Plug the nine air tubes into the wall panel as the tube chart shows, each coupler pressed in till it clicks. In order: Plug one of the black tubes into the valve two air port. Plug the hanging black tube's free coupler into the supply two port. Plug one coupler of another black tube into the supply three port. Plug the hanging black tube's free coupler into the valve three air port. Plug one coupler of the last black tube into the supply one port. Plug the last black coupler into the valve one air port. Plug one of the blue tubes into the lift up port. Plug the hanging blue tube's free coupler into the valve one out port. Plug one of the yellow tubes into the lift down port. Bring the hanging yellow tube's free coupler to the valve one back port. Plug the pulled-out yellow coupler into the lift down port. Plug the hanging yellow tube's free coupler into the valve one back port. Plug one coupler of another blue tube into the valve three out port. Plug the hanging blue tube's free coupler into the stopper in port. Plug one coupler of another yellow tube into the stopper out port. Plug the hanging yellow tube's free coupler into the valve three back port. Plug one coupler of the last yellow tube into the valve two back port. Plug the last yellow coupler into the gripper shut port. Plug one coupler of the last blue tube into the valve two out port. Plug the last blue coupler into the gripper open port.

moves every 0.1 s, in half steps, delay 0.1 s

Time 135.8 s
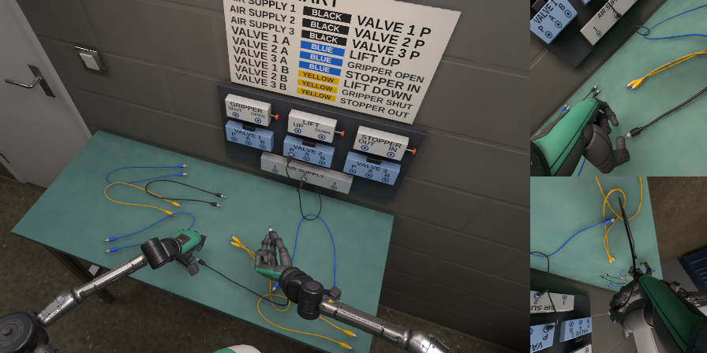C553 R501717362486497599441581494004t514537625i525555626m506556626r490543557l478542552e588681271 L442768373500600500451500413010t518471606i518436607m507456572r490460564l478460557e365709297

Li500499500l500500501
L500500500500500500500l500500501
hold
hold
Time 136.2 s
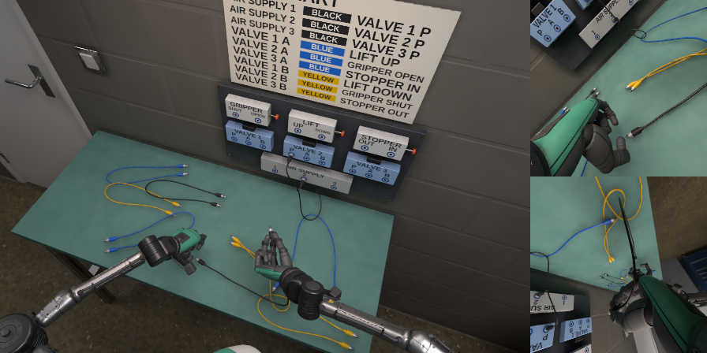C553 R501717362486497599441581494004t514537625i525555626m506556626r490543557l478542552e588681270 L442766373500600500447500415012t518472606i518434607m507456574r491460566l479461559e365709297

R500498500 Lm500500501
hold
hold
L509522494500510500500
R500500500 L515544488500518500500
